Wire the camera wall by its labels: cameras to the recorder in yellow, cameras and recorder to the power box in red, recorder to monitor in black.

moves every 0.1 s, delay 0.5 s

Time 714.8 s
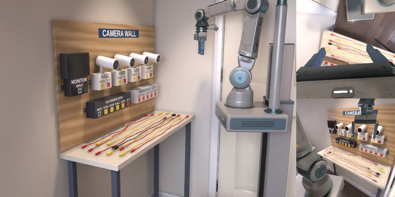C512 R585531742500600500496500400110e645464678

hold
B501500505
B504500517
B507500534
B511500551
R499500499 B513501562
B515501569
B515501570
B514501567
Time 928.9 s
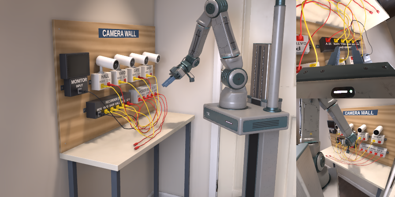C512 R523575699428562468530487406031e592467674

R475499452504498506500
R476499452504500507500
R476499451503499505500
R477501451503497502500e490506474
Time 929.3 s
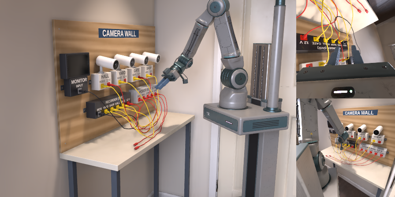C512 R513574677430561462541490409031e593466669

R477509453503495498500e485509472
R479518455504493495500
R483531464504492493500
R487542474504493493500
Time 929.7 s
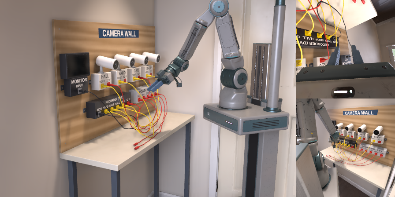C512 R503574659427557464543497410031e592467664

R491551487
R494553496e457537467
R495554502e458541470
R495553503e460544476
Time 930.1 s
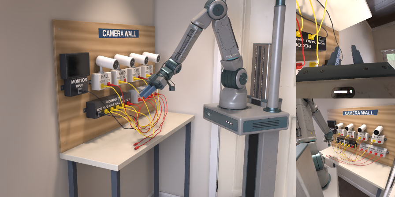C512 R493581637434564460552500414031e582473650

R493546505e465541483
R493536505
R496521503
hold
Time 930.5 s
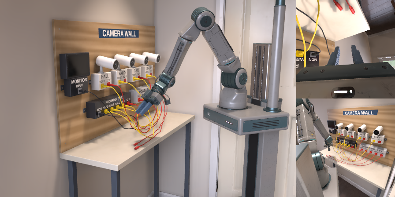C512 R490604633438567459554500416031e564488636

hold
hold
R498512499
R497524498500499500500
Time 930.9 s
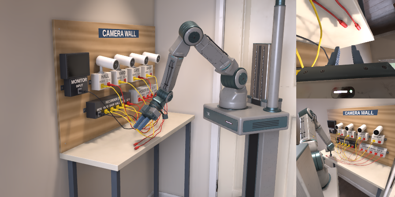C512 R487620635438567459554500416031e552502631

R496532498
R496533498500499500500e484531491
R497528499e487528492
R499521500
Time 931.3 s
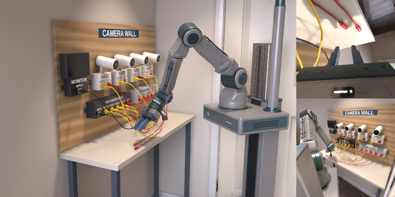C512 R487622635437567459554500416031e551504631

R500510501
R501503500
hold
hold
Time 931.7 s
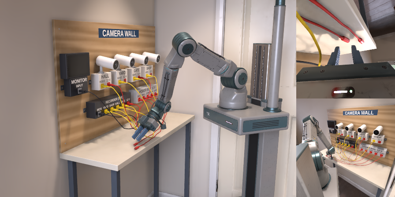C512 R485635634438567458556500417031e544517628

R500500501500500500469
hold
R500500500
hold
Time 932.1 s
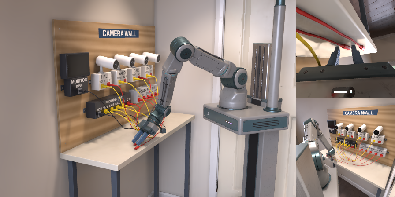C512 R485638634438567458556500417031e543519627

hold
hold
R500481500
R500462501
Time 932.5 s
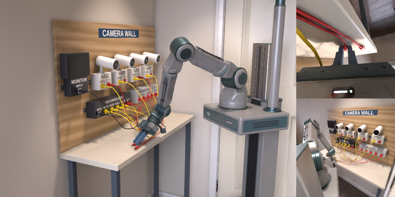C512 R485638634438567458556500417011e543519627

R502450504e524454512
R503447506e528453515
R504446509497504499500e530453521
R506446513493509499500e531455525
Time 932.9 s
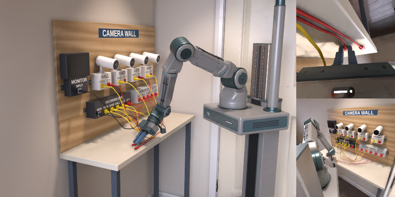C512 R485635634438566458556500417011e544516628

R508450517490512499500e531460527
R509453520488513499500e531465528
R510457523488514499500
R511461524488515499500
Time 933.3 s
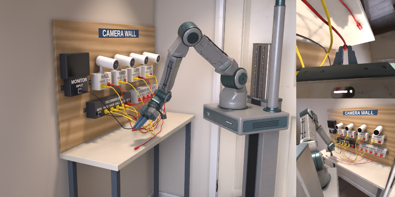C512 R486613636437566459554498416011e556496635

R512464523488515499500
R511465523488514499500
R511467525488514499500
R511469528488514499500
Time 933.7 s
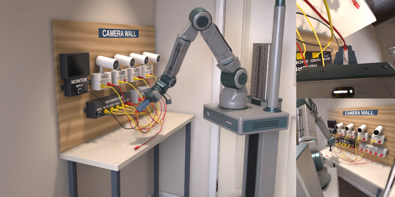C512 R490592645430560461536483408011e569480647

R510472531488514498500
R509476535488514498500
R508481538488514498500
R507485541488515498500
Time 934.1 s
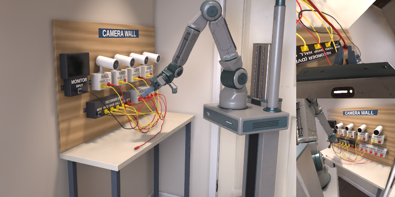C512 R495577655423555467516466407011e584470658

R506491544488515498500
R503496546488515499500
R493500547488515501500
R482503546489515501500
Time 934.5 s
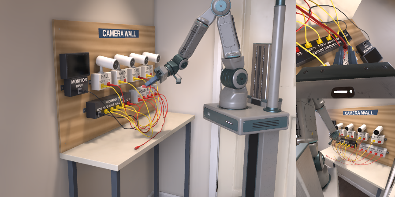C512 R500566670418552474495449414011e597465668

R469506540492512501500e455513493
R460508532494509501500
R459508522
R466507517
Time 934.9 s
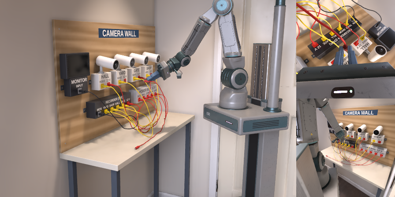C512 R501564687415549483479437426011e599465672

R481503509500500500500
R493501502
hold
hold
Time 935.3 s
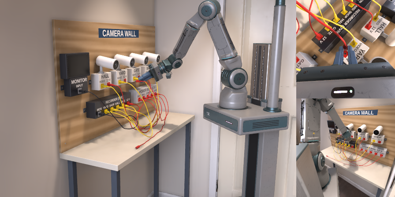C512 R485567704412547491468428438011e577472670

hold
hold
hold
hold
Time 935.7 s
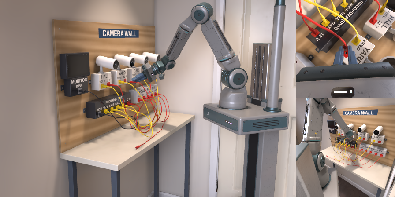C512 R480568706412546491468428438011e572475670

hold
hold
hold
hold
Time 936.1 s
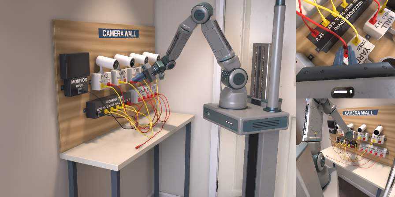C512 R480568706412547491468428438011e572475670

hold
hold
hold
hold
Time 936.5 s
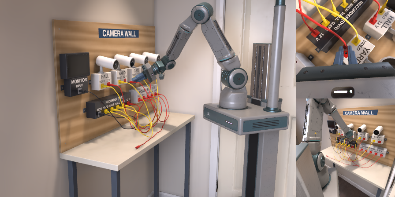C512 R480568706412547491468428438011e572475670

hold
R497498505
R493497509501500501500
R491498509
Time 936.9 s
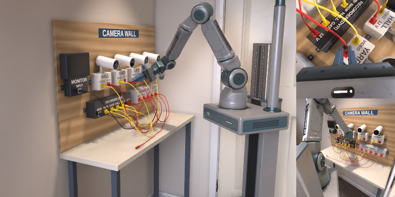C512 R480568706412547491468428438011e572475670

R490499507501500501500
R491499505500500501500
R492500504
R492500504
R492500504
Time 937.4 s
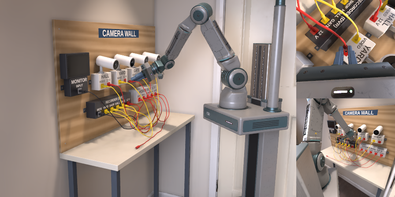C512 R478567709412546491469428437011e571476670

R490500505
R488499507
R489499506
hold
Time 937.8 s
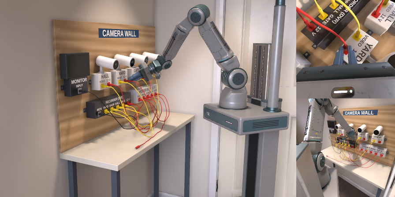C512 R474567711411545491470428437011e568477671

hold
R497499502
R501499500
R502499500
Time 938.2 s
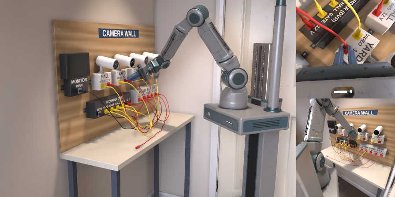C512 R473567712412546490470428437011e566478672

R501499499
hold
hold
R501499500500500500516
hold
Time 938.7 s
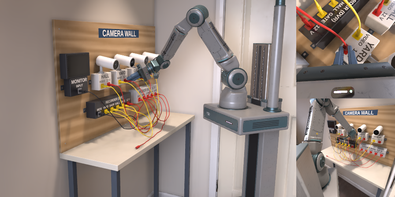C512 R473567712411545491470428437011e567478672

hold
hold
hold
hold
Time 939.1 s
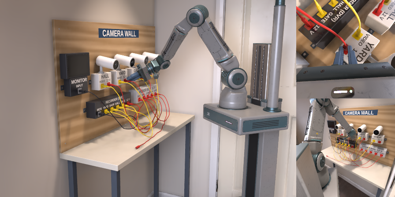C512 R473567712411545491469428437019e567478671

R517497495
R534495488501499501500
R541497476503496501500e530484494
R538504464506492501500
R534508458508488501500
